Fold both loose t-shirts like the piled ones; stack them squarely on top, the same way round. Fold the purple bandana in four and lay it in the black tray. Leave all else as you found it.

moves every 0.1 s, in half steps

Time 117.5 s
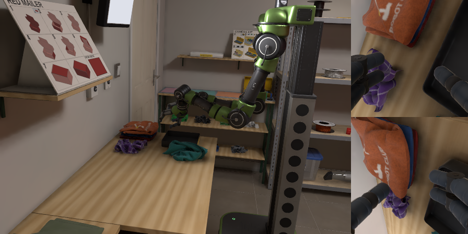C515 R499638749433572481573569503046t500468645i512531646m488531646e633611739 L494636705438572533579558521059t500538645i512463647m488462647e589606644

L509486464513468470500
L509486464513468470500
L509488464511468470500
L507488464511466472500
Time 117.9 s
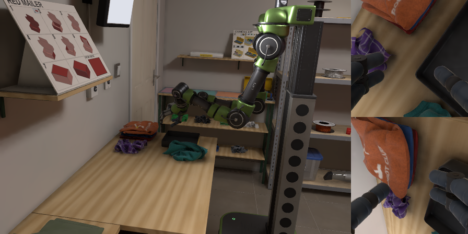C515 R499638749433572481573569503046t500468645i512531646m488531646e633611739 L496634700445579528582543538059t500538645i512463647m488462647e587606642

L509490464511466472500
L509492464511466472500
L511494464511466472500
L511496464509464474500
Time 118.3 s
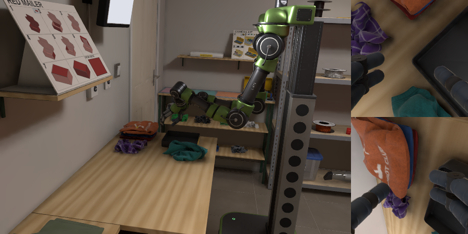C515 R499638749433572481573569503046t500468645i512531646m488531646e633611739 L497633694453585523578528556059t500538645i512463647m488462647e586606641

L511496464507464474500
L511498466507462474500
L511498466507462474500
L511498466507462476500
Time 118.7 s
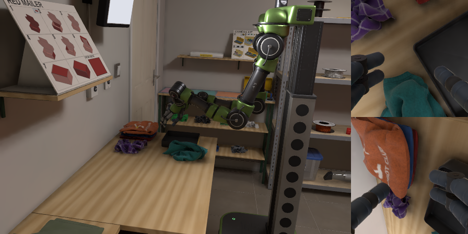C515 R499638749433572481573569503046t500468645i512531646m488531646e633611739 L499633689461591517568515572059t500538645i512463647m488462647e586606640

L511498466505462476500
L511498466505462476500
L511498468503462476500
L511498466503460478500
